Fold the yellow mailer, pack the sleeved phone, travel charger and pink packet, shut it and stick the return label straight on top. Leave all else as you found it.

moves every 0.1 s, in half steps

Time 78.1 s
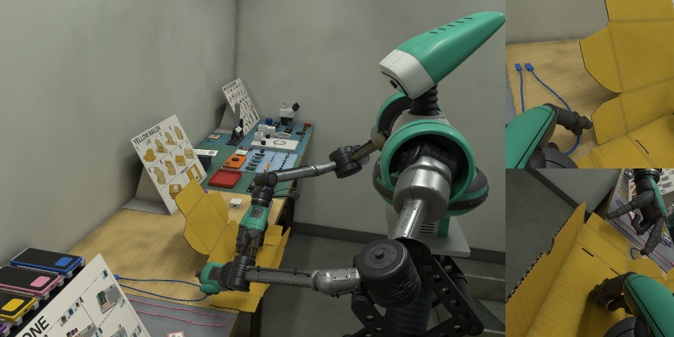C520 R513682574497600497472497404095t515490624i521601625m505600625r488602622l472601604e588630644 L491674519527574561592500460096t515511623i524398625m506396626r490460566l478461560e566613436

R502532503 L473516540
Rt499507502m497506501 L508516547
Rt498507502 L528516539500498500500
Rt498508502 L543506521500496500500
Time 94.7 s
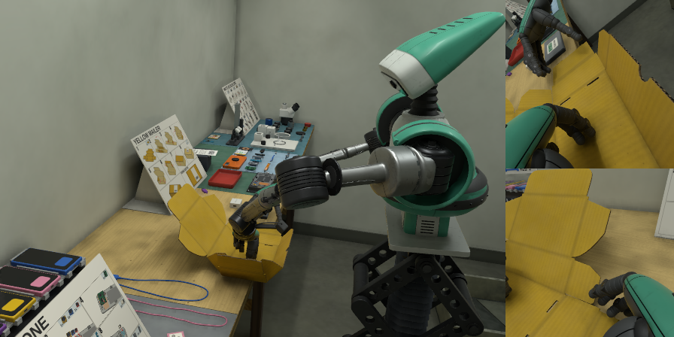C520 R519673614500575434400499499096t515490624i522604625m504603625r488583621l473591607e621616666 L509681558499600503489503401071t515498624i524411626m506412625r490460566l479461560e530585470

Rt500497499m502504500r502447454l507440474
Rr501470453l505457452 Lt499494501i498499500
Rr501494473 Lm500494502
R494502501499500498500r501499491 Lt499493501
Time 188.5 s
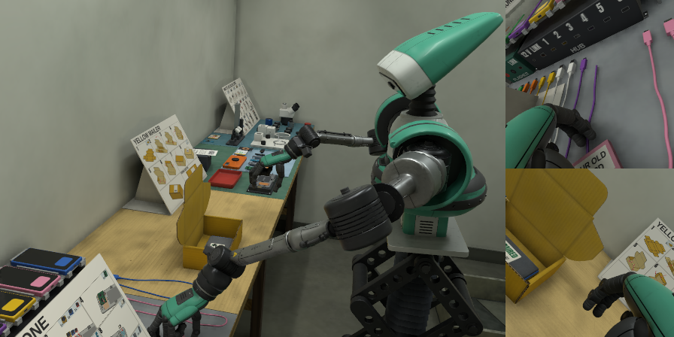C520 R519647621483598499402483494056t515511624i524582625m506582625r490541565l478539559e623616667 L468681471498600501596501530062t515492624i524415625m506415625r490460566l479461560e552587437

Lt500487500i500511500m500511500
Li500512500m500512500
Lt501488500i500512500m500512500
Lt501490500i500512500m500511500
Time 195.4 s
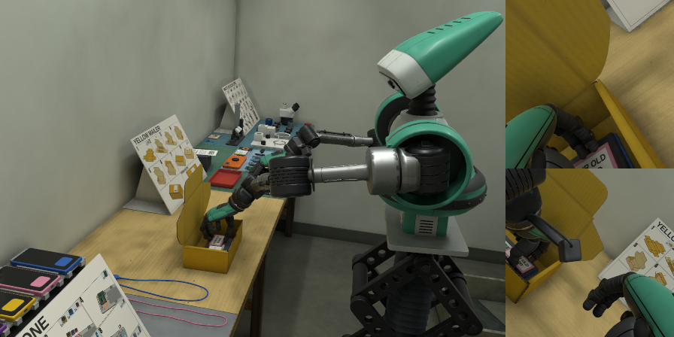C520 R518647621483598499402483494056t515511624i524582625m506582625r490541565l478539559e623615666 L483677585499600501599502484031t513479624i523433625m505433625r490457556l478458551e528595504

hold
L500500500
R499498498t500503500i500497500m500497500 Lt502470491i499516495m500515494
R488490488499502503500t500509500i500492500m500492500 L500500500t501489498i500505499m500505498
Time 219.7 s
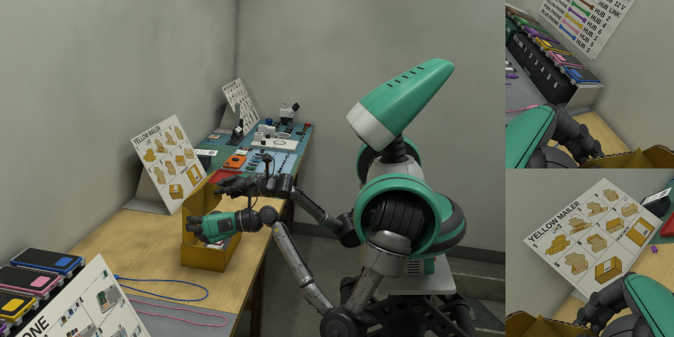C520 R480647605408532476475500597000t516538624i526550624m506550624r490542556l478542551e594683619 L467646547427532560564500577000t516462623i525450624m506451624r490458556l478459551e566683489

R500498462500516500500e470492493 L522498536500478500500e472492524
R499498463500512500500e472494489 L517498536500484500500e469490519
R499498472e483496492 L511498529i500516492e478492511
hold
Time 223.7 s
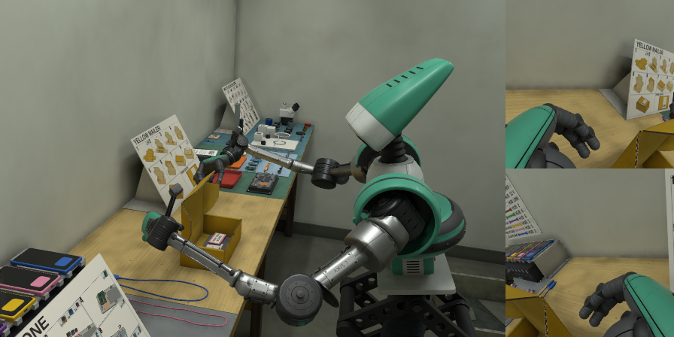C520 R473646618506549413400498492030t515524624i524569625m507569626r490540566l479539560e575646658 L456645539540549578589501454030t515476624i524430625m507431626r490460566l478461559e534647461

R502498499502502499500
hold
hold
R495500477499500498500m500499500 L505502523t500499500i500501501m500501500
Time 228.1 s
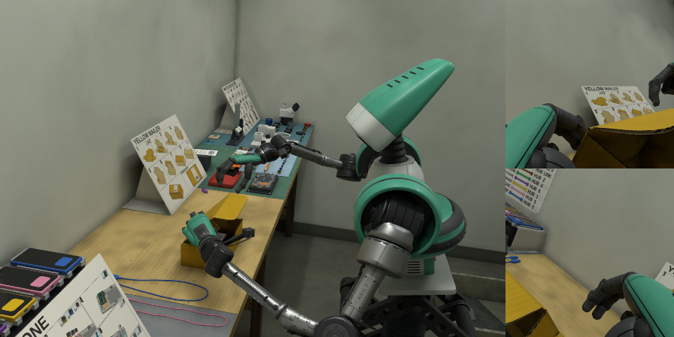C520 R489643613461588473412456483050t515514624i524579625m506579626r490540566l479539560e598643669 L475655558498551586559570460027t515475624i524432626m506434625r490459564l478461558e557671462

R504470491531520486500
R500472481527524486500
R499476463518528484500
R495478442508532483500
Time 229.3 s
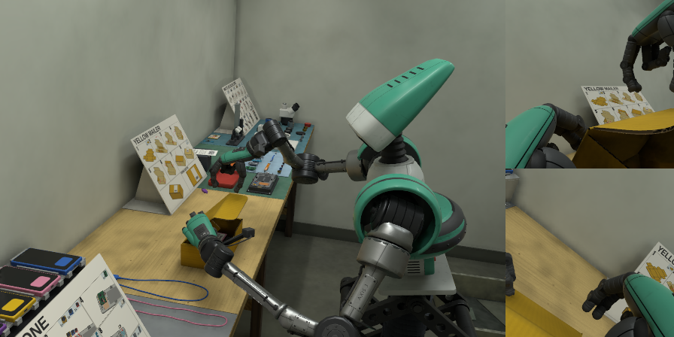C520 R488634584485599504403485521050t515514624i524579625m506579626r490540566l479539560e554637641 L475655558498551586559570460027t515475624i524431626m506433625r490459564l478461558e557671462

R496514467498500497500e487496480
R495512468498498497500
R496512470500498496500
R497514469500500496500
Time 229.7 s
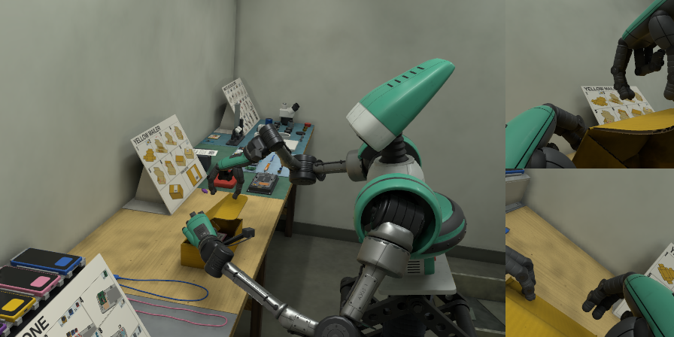C520 R487637578488599503403488520050t515514624i524579625m506579626r490540566l479539560e551637636 L475655558498551586559570460027t515475624i524431626m506433625r490459564l478461558e557670462

R498510478
R498504489499500498500
hold
R500500500
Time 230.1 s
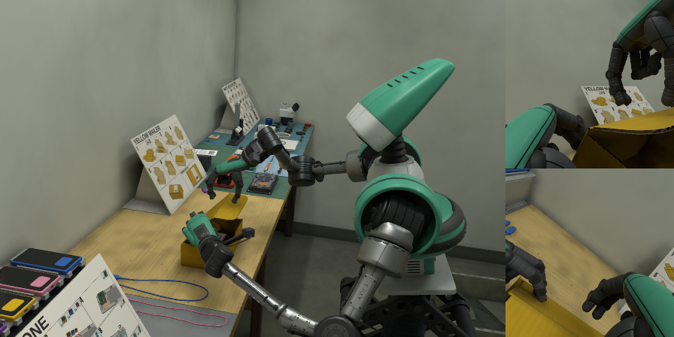C520 R487639575490599503403490521050t515514624i524579625m506579626r490540566l479539560e550637634 L475655558498551586559570460027t515475624i524431626m506433625r490459564l478461558e557670462

hold
hold
R499508503499500498500
R499516506498500497500
R500520507500500496500
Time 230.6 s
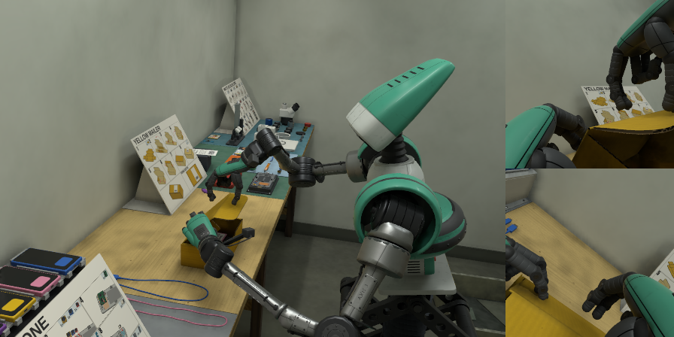C520 R487641575491600502403491521050t515514624i524579625m506579626r490540566l479539560e550638634 L475655558498551586559570460027t515475624i524431626m506433625r490459564l478461558e557670462

R500518507500500496500 L499502498
R500512504 L496498474
L490496450500502500500
R500502500 L485492441497502502500
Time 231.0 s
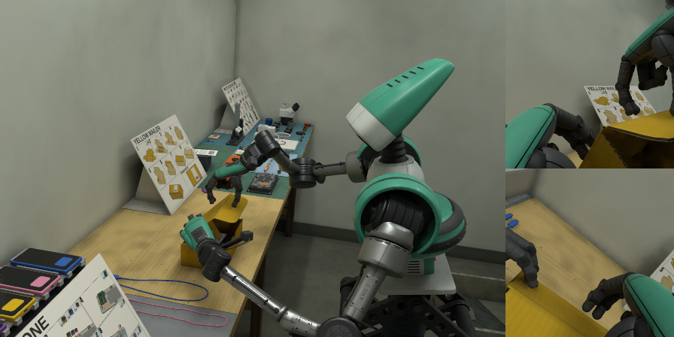C520 R487643576493600501402493521050t515514624i524579625m506579626r490540566l479539560e551639635 L474655551498551586559570460026t515474624i524432626m506433625r490459564l478461558e558670460

L483492449491504505500i500502499
L479492470481506511500t500501500i500499499m500498500r500500502l501500501
Rt500501501 L476490491473510517500i500498500e457462487
L479490504473508514500
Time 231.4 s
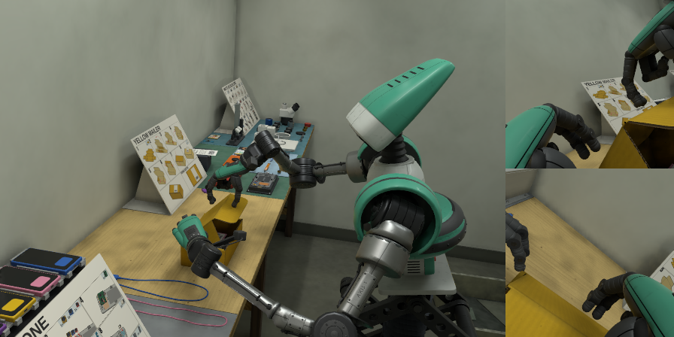C520 R487643576493600502402493521050t515514625i524579625m506579626r490540566l479539560e551639635 L470654546497562578551568447028t515475624i524432625m506432625r490459566l479461559e554665457

L488494503484504508500
hold
hold
R500498500 L491496505490504506500
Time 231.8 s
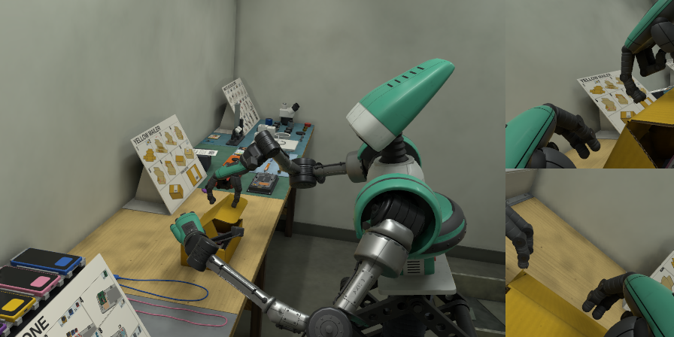C520 R487643576493600502402493521050t515515625i524579625m506579626r490540566l479539560e551639635 L469654546497566575549567443028t515475624i524432625m506432625r490459566l479461559e551663457

Rt500500499 L482492509478508514500
R501498502 L476488510471510518500
L477490509471510518500
L478492514469512519500
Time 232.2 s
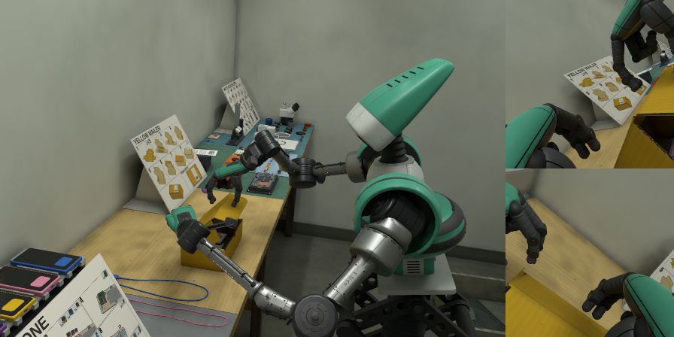C520 R487642576493600502402493521049t515515624i524579625m506579626r490540566l479539560e551639635 L465653548494577563538560430028t515475624i524432625m506432625r490459566l479461559e543657459

R502500499500498500500 L477494519468512520500
L478496525467514518500
R500500500t500499500 L481498530468516513500
L484504538468522505500
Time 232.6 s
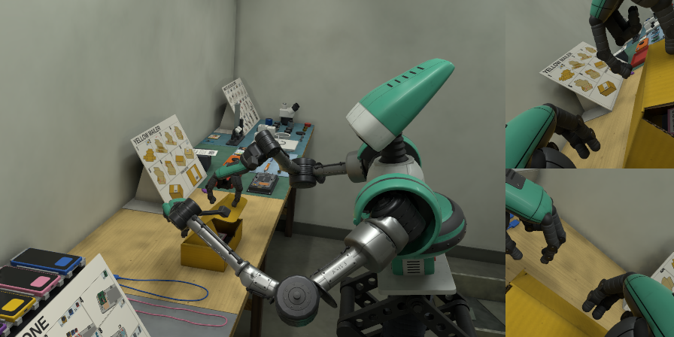C520 R487642576493600502402493520049t515515624i524579625m506579626r490540566l479539560e551639635 L460653553490590543522544413028t515475624i524432625m506431625r490459566l479461559e534650465

L482508546470524497500
Rt500499500 L481510556471526494500
L482512563471526494500
L483516564471528494500
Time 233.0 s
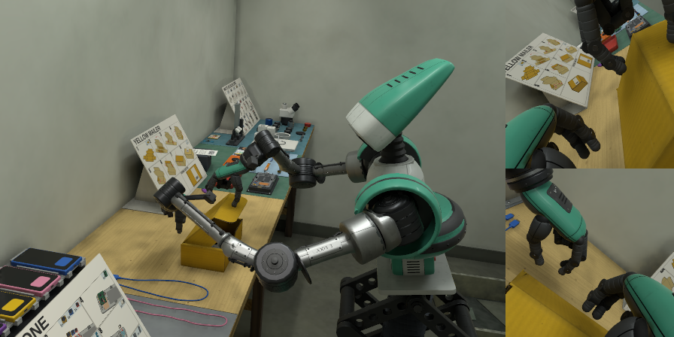C520 R487642576493600502402493520050t515514624i524579625m506579626r490540566l479539560e551639635 L456656563500597524506524403028t515475624i524432625m506431625r490459566l479461559e523641482

Rt499499501 L485520561474524495500
L495530550482514497500
L502544538
L506552529498500501500
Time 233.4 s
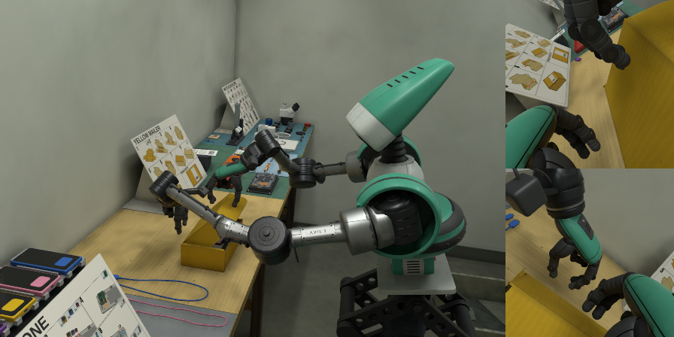C520 R487642576493600501402493520050t515514625i524579625m506579626r490540566l479539560e551639635 L456663573504599514498514401028t515475624i524432625m506431625r490459566l479461559e519633498

L510548524
Rt500499500 L518536517
L521522508
L515508502
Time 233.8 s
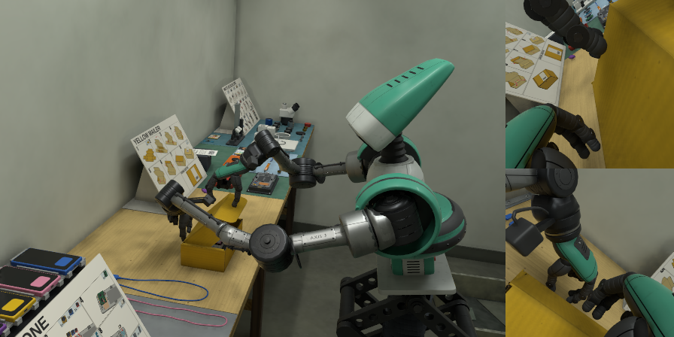C520 R487642576493600501402493520051t514514625i524579625m506579626r490540566l479539560e551639635 L459670576504599514498514401028t515475624i524432625m506431625r490459566l479461559e520638499

Rt501500499
hold
hold
R500512500499500503500
R500524500501500506500
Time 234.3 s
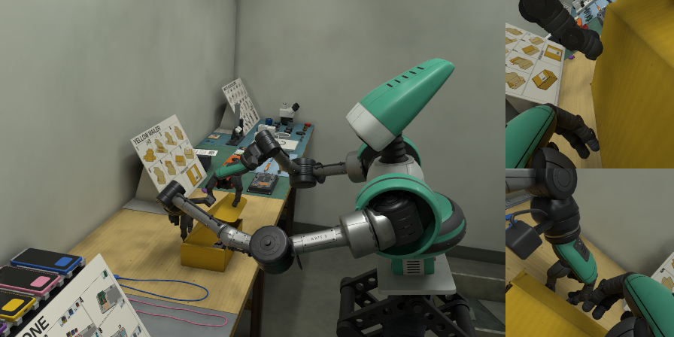C520 R487643576493600501402493520051t515513624i524579625m506579626r490540566l479539560e551639635 L459670576504599514498514401028t515475624i524432625m506431625r490459566l479461559e521639498

R496534500t501501500
R491532501
R485530502498500497500
R480528505498500492500t501503501
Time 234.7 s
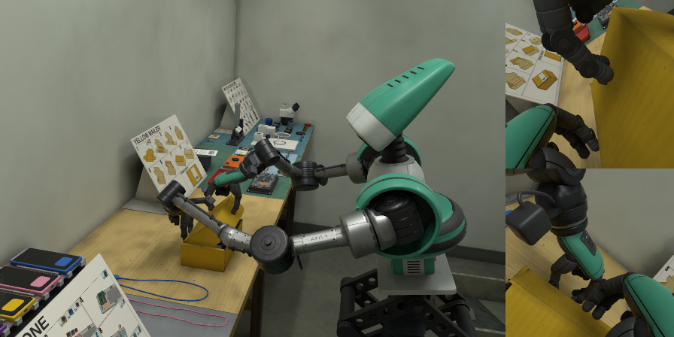C520 R485649576492600502402491520053t515512624i524579625m506579626r490540566l479539560e553642636 L459670576504599514498514401028t515475624i524432625m506431625r490459566l479461559e521639498

R474526507497500483500t501504501 L500500500
R473522505495500480500
R480514503496500486500t501508500
Rt501511500
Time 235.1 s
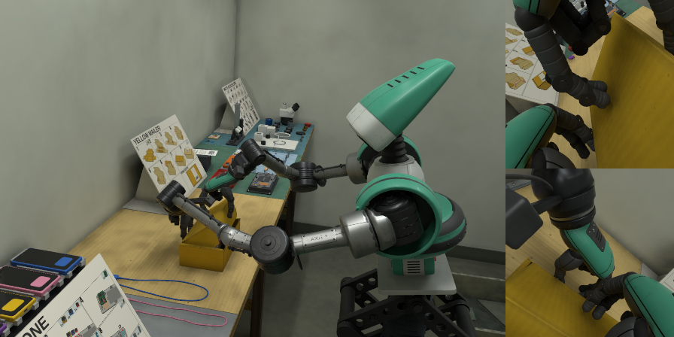C520 R482653577504600499402504520057t515508625i524579625m506579626r490540566l479539560e552642633 L459670576504599514498514401028t514475624i524432625m506431625r490459566l479461559e521639498

Rt501512500
Rt501513500 Lt501499501
R497502502t502513499
Rt502513499
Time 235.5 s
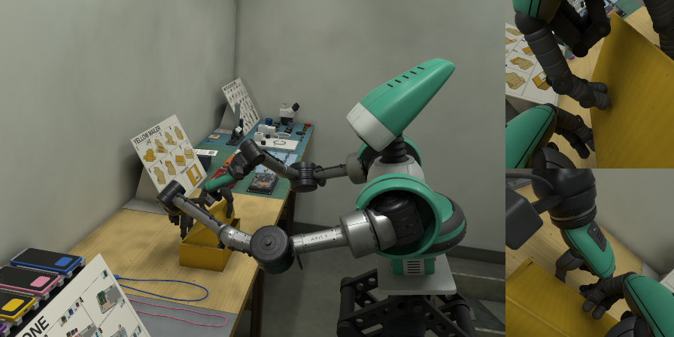C520 R482653577504600499402504520053t515511625i524579625m506579626r490540566l479539560e552642633 L459670576504599514498514401029t514475625i524432625m506431625r490459566l479461559e521639498

Rt502512499 Lt502499500
Rt501511499
hold
hold
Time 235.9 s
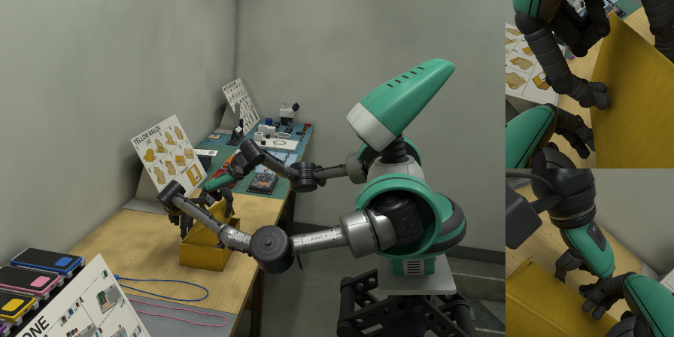C520 R482653577504600499402504520049t515515624i524579625m506579626r490540566l479539560e552642633 L459670576504599514498514401028t514475625i524432625m506431625r490459566l479461559e521639498

hold
Lt503499499
R497504499502500503500
R502506499504500514500
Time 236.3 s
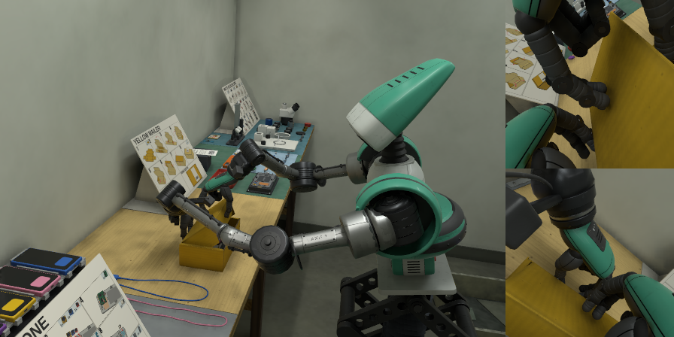C520 R481653577503600499402503520049t515516624i524579625m506579626r490540566l479539560e552642633 L459670576504599514498514401028t515474624i524432625m506431625r490459566l479461559e521639498

R508512498504498521500t502508500
R508518498503498517500t502507500
R506520499
R506522499t501504500
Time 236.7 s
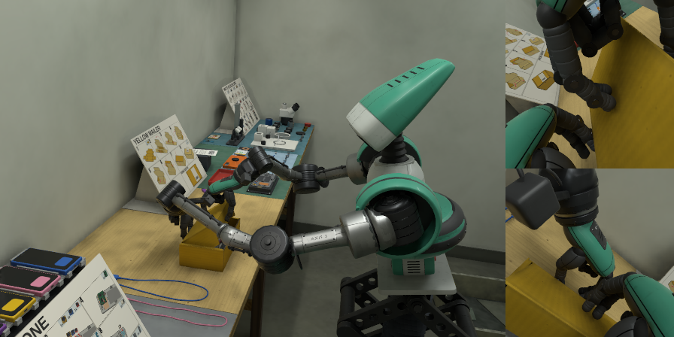C520 R483655577493600501402493519048t515517624i524579625m506580625r490540566l479539560e554645636 L459670576504599514498514401027t515474624i524432625m506431625r490459566l479461559e521639498

R508524498
R508526498t501504499
R506528499m501497500 Lt502500500
R506530499 Lt502501501
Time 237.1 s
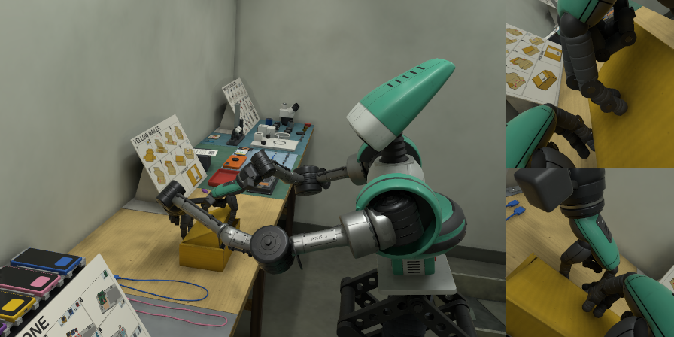C520 R484658576491600502402491519052t516513625i524580625m506582625r490540566l479539560e556647637 L459670576504599514498514401027t515474624i524432625m506431625r490459566l479461559e521639498

R506528499t501507499m501496500
R504522500t500507499i500499500m500499500
Rt500509499i500497500m500497500r500500499l500500499
Rt500515499i499494500m500495500r500500497l500500497 Li500499499
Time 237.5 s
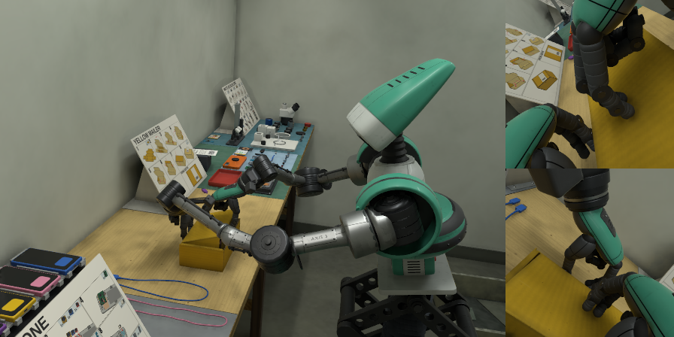C520 R485661576490600502402490519056t516510624i524580625m506582624r490540566l479539560e557648637 L459670576504599514498514401029t515475625i524432625m506431625r490459566l479461559e521639498

Rt500521497i499491499m500492499 Lt503499500
Rt501523497i499490499m500491499l501500498
R500512500499498491500t501518498i499493500m500493500r500500499
R502510499499498487500t500504500i500502501m500501501r500500501l500500501 Li500500501
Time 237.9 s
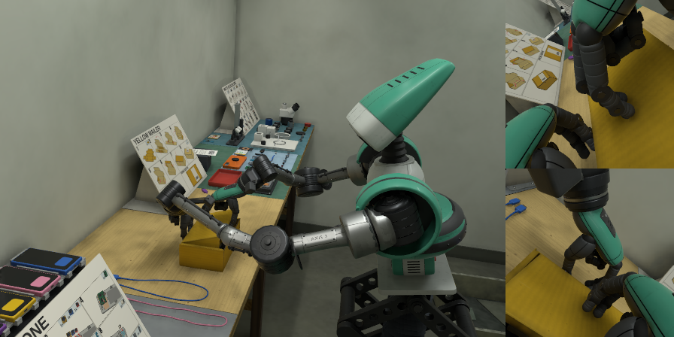C520 R485661576490600501402490519051t516515624i524580625m506581624r490540563l479539557e557648637 L459670576504599514498514401029t515475625i524431624m506431625r490459566l479461559e521639498

R504506500498500485500t499490500i500510501m500509501r500500502l500500502
R506506499497500483500t499487500i500512500m500511501
R503504498498500485500t499488499i500512499m500511500r500500502l500500502 Li500501500
R503500498499500487500t500493500i500508499m500508501e490488495
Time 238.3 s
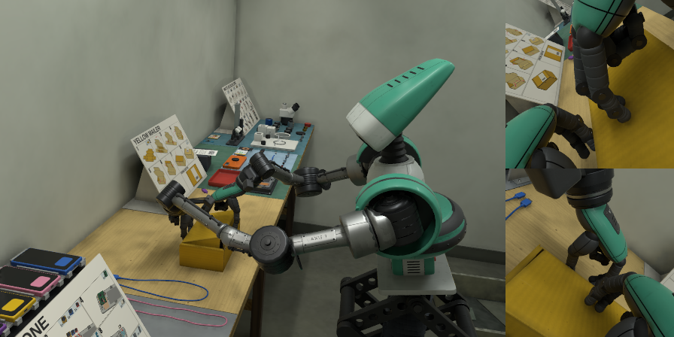C520 R486661576498600500402498518073t515503625i524591625m506591625r490540565l479539559e556647636 L459670576504599514498514401029t515475625i524431625m506431625r490459566l479461559e521639498

R509500499499500487500t500498500i500502500
R512500500497500488500i500499500
R512502500497500488500
R513506499497500488500m500497500
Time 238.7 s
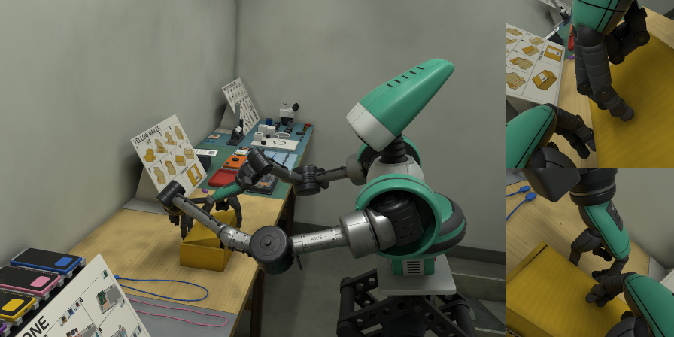C520 R488660576505600499402505518080t515501625i524593625m506599625r490540566l479539560e555646636 L459670576504599514498514401028t516475625i524432625m506431625r490459566l479461559e521639498

R514510496499500487500m500495501
R516514495499500487500m500493501 Lt500499499
R514518496498500489500m500492501 Lt498500500
R511522498m500491500
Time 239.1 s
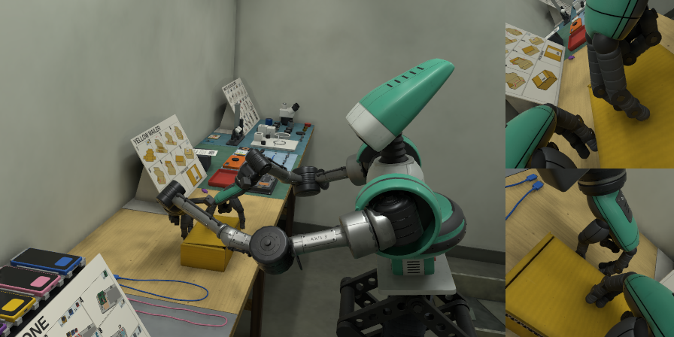C520 R490662575512599498402512518079t515501625i523593625m506596625r490540566l479539560e555647635 L459670576504599514498514401027t517474624i524432625m506431625r490459566l479461559e521639498

R506518499m500493500
R504510500m500495500
hold
hold
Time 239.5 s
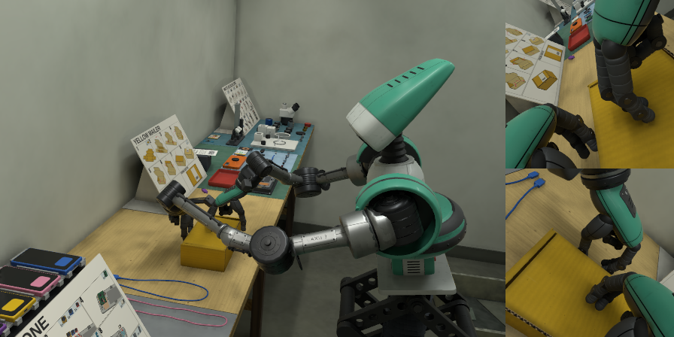C520 R491663575512599498402512518077t515501625i524593625m507592625r490540566l479539560e555647635 L459670576504599514498514401028t515475625i524432625m506431625r490459566l479461559e521639498

R503504498i500497501m500495501 L497498499
R503488498500500500500t500505500i500492501m500492501 L485490495500498500500
R503468498500500504500t500511500i500487500m500489500 L473478491
R502450499501500509500t500511500i500489500m500488500 L476458480500498500500
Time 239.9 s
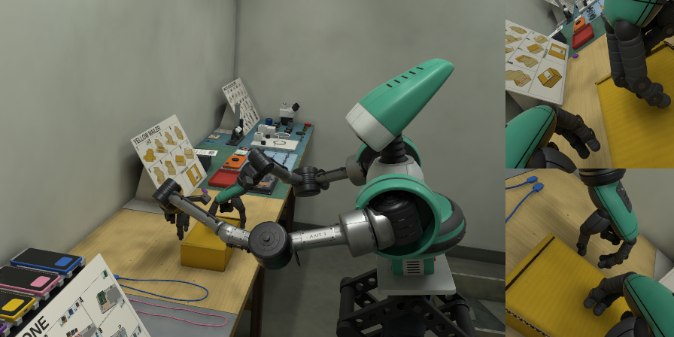C520 R491660575509600498402510518060t515508625i524583625m507583625r490540566l479539560e555647635 L456667574504599514499514401028t515475625i524432625m506431625r490459566l479461559e520637499

R504448502501500509500t500511500i500490500m500488500 L488442470
R510458520501498509500t500510500i500488500m500489500 L498434459e492476465
R517470539501494509500t500510500m500495500 L506438452
R523482561501492509500t500509500m500496500 L519454439500498500500
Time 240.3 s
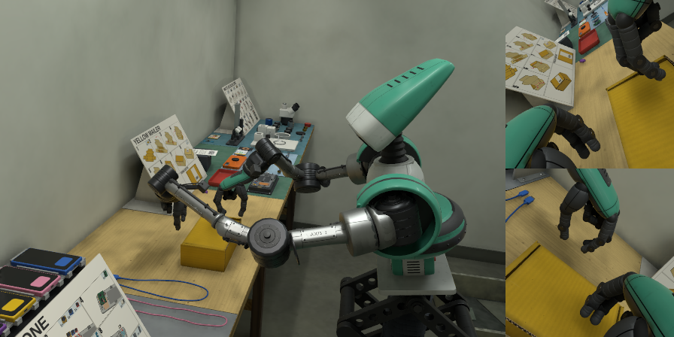C520 R493652580503600499401503516036t515520625i524571625m506571625r490540566l479539560e556644639 L456654566503599514499514401028t515475625i524432625m506431625r490459566l479461559e518632494

R528490572501490509500t501503499i500497499m500496499 L533472428
R531492577501490509500t501513497i499491498m500491497r500500498l500500498 L545484416503496501500
R531492577501490509500t500500499i501500500m500499500r499500500l500499500e567496571 L552488412
R531492577501490509500t500508499i500498500m500498500r500500499l500500499 L554490408503498501500
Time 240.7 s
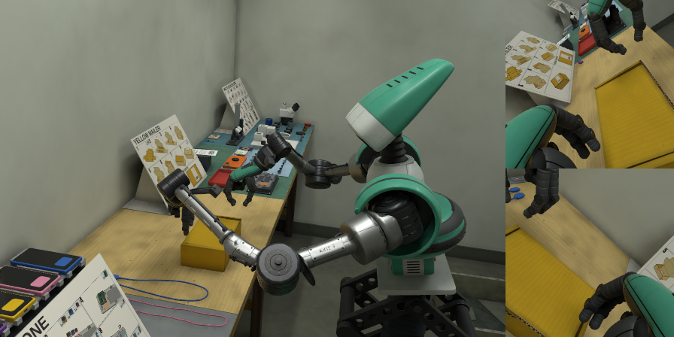C520 R499650596496600499401496509024t515527623i524566625m507566624r490540565l478539559e568645652 L465651549501599515501515401028t515475625i524432625m506431625r490459566l479461559e523638475

R531492577501490509500t499496501i501504501m500504501r500500501l500500501 L553488411502498499500
R531492577501490509500m500503501 L552488412502498499500
R529492578501490509500 L551490410502496499500
R530492580501490509500t500498501 L552490409e559494412
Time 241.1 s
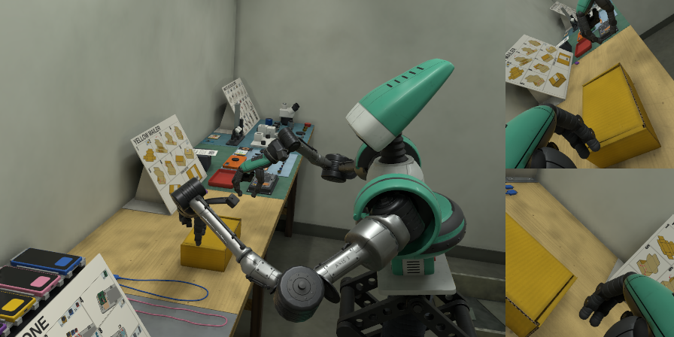C520 R505649612489599499401489502029t515525624i524569625m507569625r490540566l478539560e585643665 L475649531500599517504517401028t515475625i524432625m506431625r490459566l479461559e533641457

R530492580501490509500 L552490409502498499500
R530492580501490509500 L552488409503498501500
R528494572501490509500 L548490414
R518496545 L532494445500498500500
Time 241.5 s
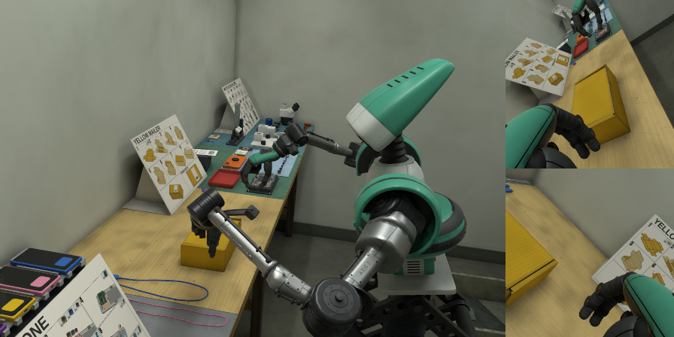C520 R510647627482598499402482495030t515524625i524569625m507569626r490540566l478539560e607633674 L486647514498598518505518402028t515475625i524432625m506431625r490459566l479461559e547637441

R508498516 L512498478
R499500503
hold
hold
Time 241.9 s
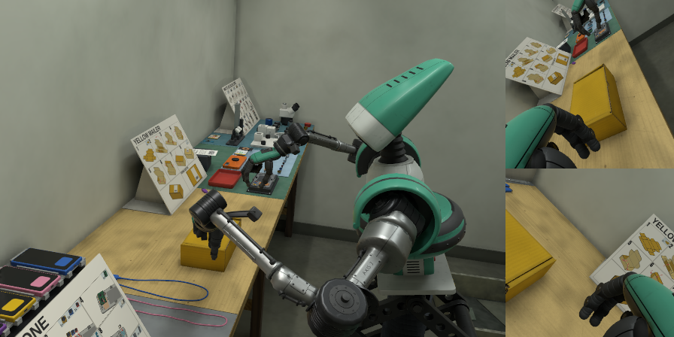C520 R510647628483598499402483495030t515524625i524569625m507569626r490540566l478539560e610630675 L486647513499598517505517402028t515475625i524432625m506431625r490459566l479461559e549636438

B500498500
B501494500
L500500500 B502486500
B504478500
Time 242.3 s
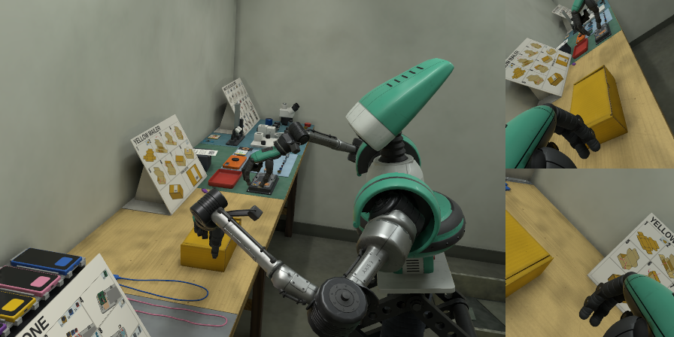C520 R511647629483598499402483495030t515524625i524569625m507569626r490540566l478539560e610630678 L486647515499598518505518402028t515475625i524432625m506431625r490459566l479461559e549636441

B505470500
B506464500
B507457500
B508450501
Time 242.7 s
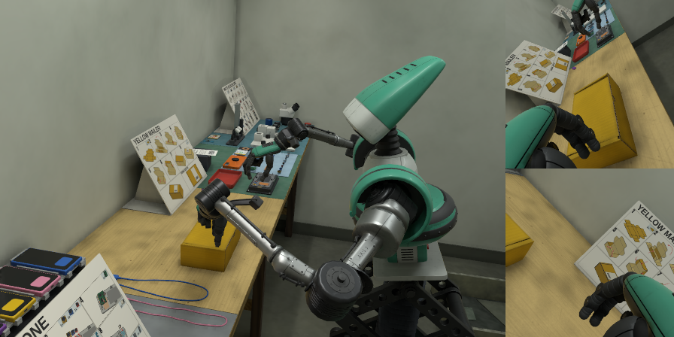C520 R511647647483598499402483495030t515524625i524569625m507569626r490540566l478539560e611630692 L487647532499598518505518402028t515475625i524432625m506431625r490459566l479461559e550636455

B509444501
B510439500
B511435500
B511431500
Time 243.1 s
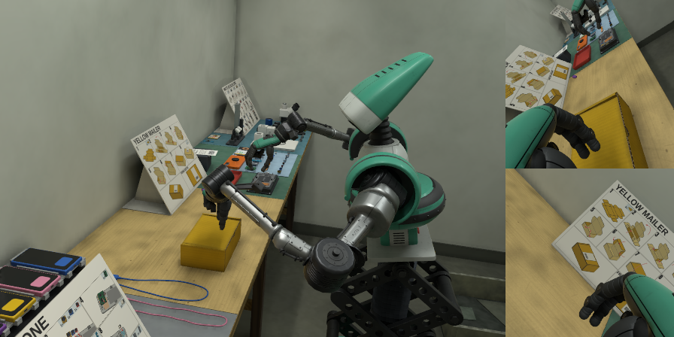C520 R512647672483598499402483495030t515524625i524569625m507569626r490540566l478539560e612630716 L488647557499598518506518402028t515475625i524432625m506431625r490459566l479461559e551636480

B512428500
B512426500
B512424501
B512423501
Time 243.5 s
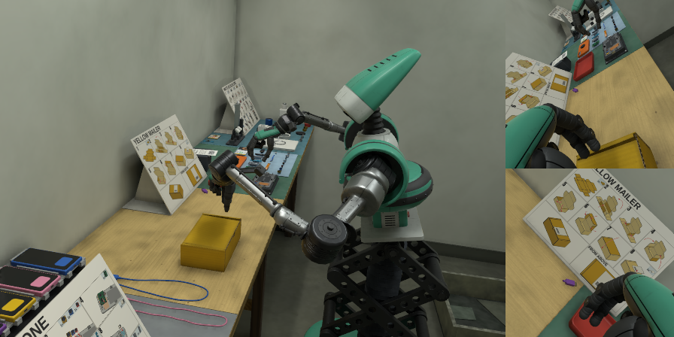C520 R514647703483598499402483495030t515524625i524569625m507569626r490540566l478539560e613630746 L490647588499598517506518402028t515475625i524432625m506431625r490459566l479461559e553636510

B513424500
B513425500
B512427500
B511429501
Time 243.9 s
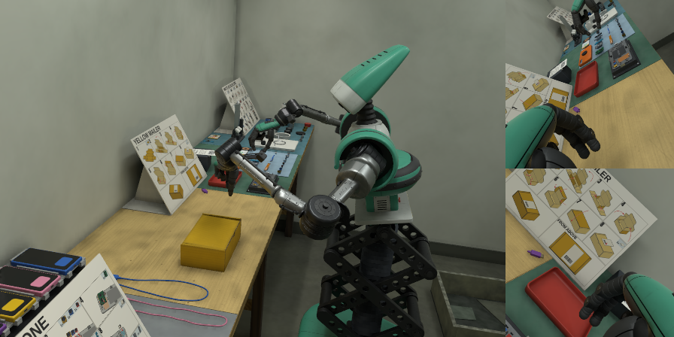C520 R515647730483598499402483494030t515524625i524569625m507569626r490540566l478539560e614630777 L491647615499598517506517402028t515475625i524432625m506431625r490459566l479461559e554636540

B511433500
B510437500
B509443500
B508448500
